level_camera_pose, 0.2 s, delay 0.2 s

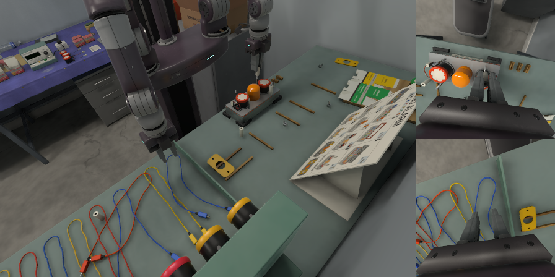R -199 517 391, 0 100 0, 83 0 56, 29. L 142 470 776, 0 100 1, 77 0 64, 13. Base. Camera 618, -10 75 65, 99 13 0
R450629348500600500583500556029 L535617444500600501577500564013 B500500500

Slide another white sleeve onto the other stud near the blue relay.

L535620444500600500577500564000
